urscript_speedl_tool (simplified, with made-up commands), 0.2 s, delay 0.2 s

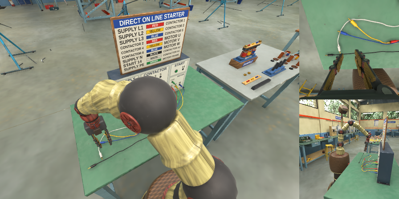R -254 695 325, 9 99 -14, 86 -1 51, 42. Base. Head -25 46. Camera 802, 0 72 69, 100 0 0

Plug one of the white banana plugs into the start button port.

speedl(in_tool([-0.002, -0.043, 0.038, 0.00, 0.00, 0.00]), a=5)
rq_move(174)
set_base([0.000, 0.000, 0.00])
set_head([0.00, 0.00])
